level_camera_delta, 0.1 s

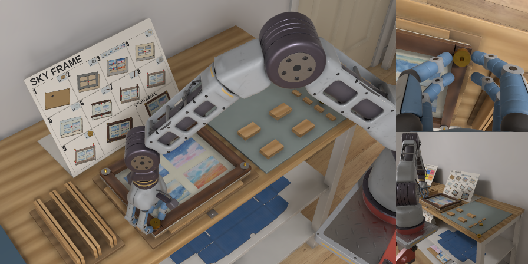R -116 1060 736, 0 100 -1, -59 -1 -81, 27, tips 18 -22 146, 18 22 147, -18 22 146, -18 -21 146. Base. Camera 1919, 0 72 70, 100 0 0

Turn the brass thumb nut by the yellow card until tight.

R497500492501442500499t500499500i500500500m500499500r500500500 B500500500
